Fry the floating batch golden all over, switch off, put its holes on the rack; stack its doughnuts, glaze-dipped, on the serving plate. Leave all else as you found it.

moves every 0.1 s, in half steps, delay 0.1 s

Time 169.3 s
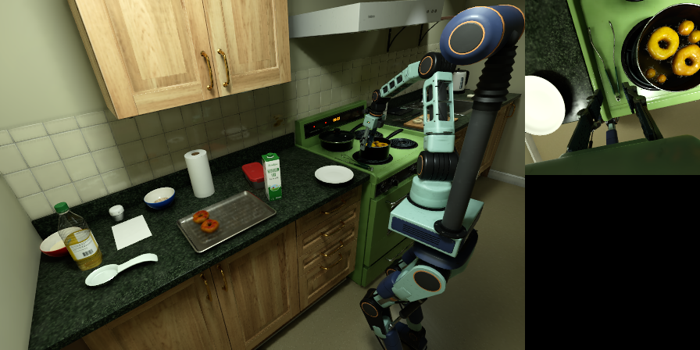C527 R635643595488598517583500556046e658535506

hold
hold
hold
hold
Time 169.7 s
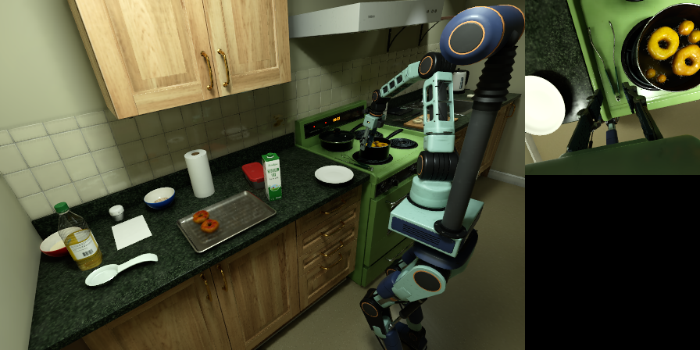C527 R635643595488598517583500556046e658535506

hold
hold
hold
hold
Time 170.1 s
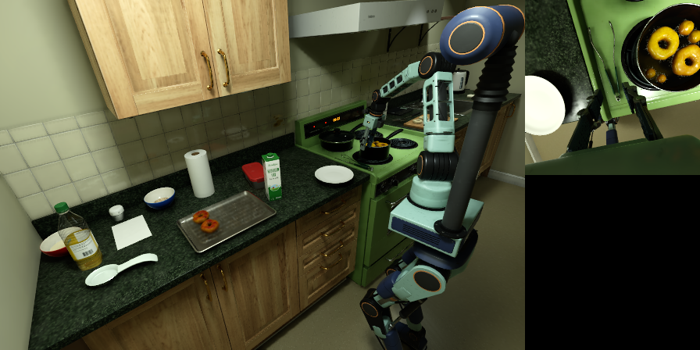C527 R635643595488598517583500556046e658535506

hold
hold
hold
hold
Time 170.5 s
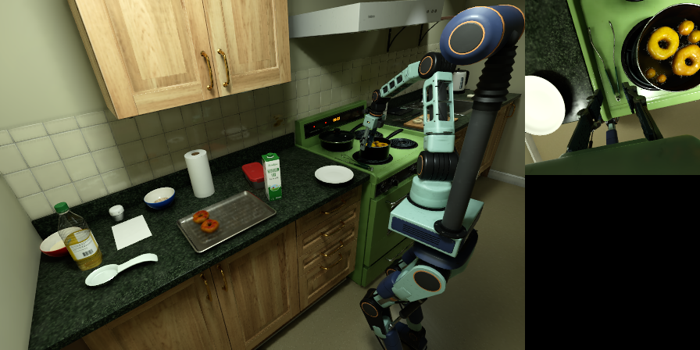C527 R635643595488598517583500556046e658535506

hold
hold
hold
hold
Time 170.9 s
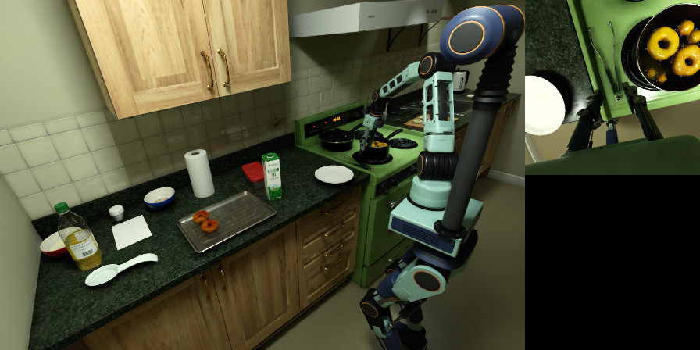C527 R635643595488598517583500556046e658535506

hold
hold
hold
hold
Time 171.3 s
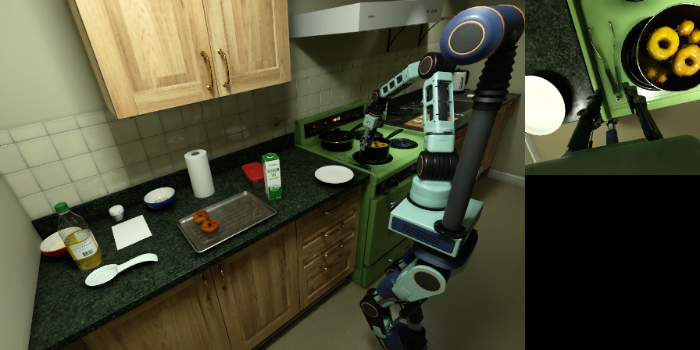C527 R635643595488598517583500556046e658535506

hold
hold
hold
hold
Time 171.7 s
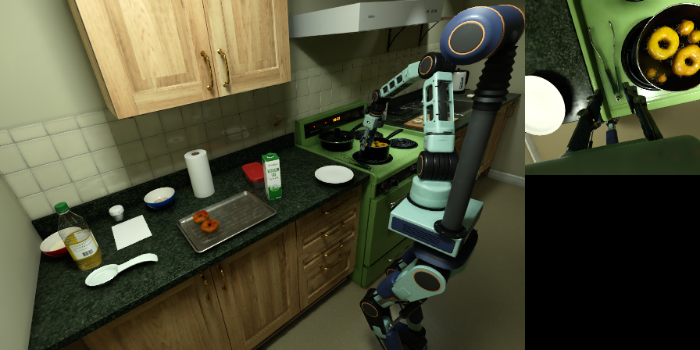C527 R635643595488598517583500556046e658535506

hold
hold
hold
hold
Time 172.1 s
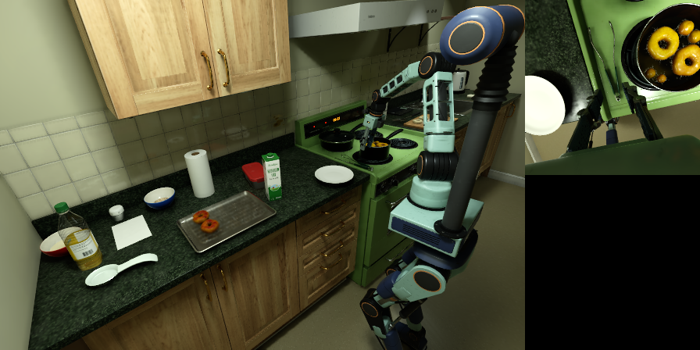C527 R635643595488598517583500556046e658535506

hold
hold
hold
hold
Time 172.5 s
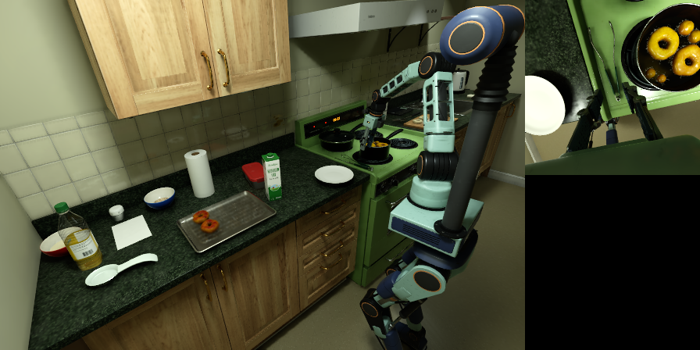C527 R635643595488598517583500556046e658535506

hold
hold
hold
hold
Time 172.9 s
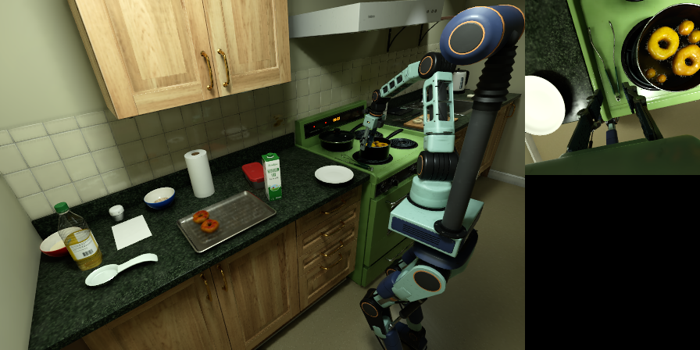C527 R635643595488598517583500556046e658535506

hold
hold
hold
hold
